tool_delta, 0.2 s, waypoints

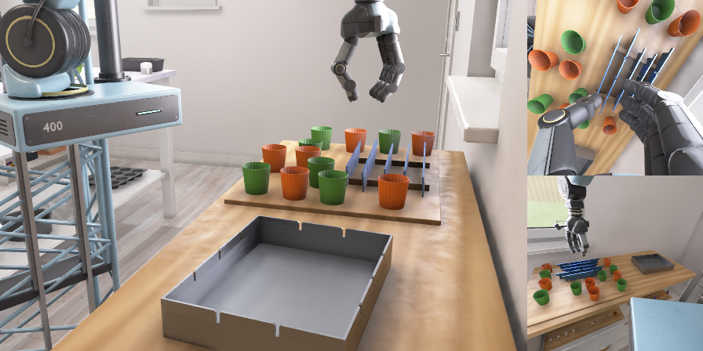R 223 159 1141, 6 100 0, 100 -6 8, 31, tips 0 -35 176, 30 19 178, 0 19 178, -30 19 178. Camera 356, 0 29 96, 100 0 0

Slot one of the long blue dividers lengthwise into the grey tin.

R503502512499499509486t500512500i500496500m500496500r500496500
